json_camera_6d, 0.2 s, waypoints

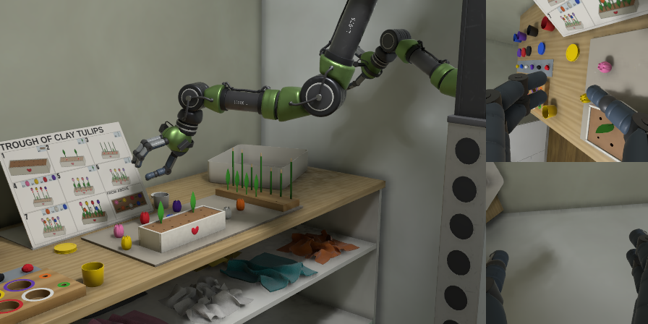R 353 -328 2207, -60 -7 80, -8 -99 -14, 126, tips 0 -75 146, 12 74 147, -12 74 147. L -263 17 1707, -74 65 -16, 41 63 66, 43, tips 0 30 145, 12 -30 146, -12 -29 147. Base. Camera 611, 0 -97 -23
{"right": {"position": [0.353, -0.328, 2.207], "rotation": [-0.798, 0.148, -0.585, -0.079, -0.987, -0.142], "gripper": 0.126, "thumb": [0.000, -0.075, 0.146], "index": [0.012, 0.074, 0.147], "middle": [-0.012, 0.074, 0.147]}, "left": {"position": [-0.263, 0.017, 1.707], "rotation": [-0.528, -0.424, 0.735, 0.410, 0.631, 0.659], "gripper": 0.043, "thumb": [0.000, 0.030, 0.145], "index": [0.012, -0.030, 0.146], "middle": [-0.012, -0.029, 0.147]}, "base": [0.000, 0.000, 0.000]}

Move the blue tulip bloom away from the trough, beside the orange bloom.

{"right": {"position": [0.353, -0.328, 2.207], "rotation": [-0.798, 0.147, -0.585, -0.078, -0.987, -0.141], "gripper": 0.126, "thumb": [0.000, -0.075, 0.146], "index": [0.012, 0.074, 0.147], "middle": [-0.012, 0.074, 0.147]}, "left": {"position": [-0.260, 0.022, 1.705], "rotation": [-0.649, -0.468, 0.599, 0.306, 0.561, 0.769], "gripper": 0.042, "thumb": [0.000, 0.030, 0.145], "index": [0.012, -0.029, 0.146], "middle": [-0.012, -0.030, 0.147]}, "base": [0.000, 0.000, 0.000]}
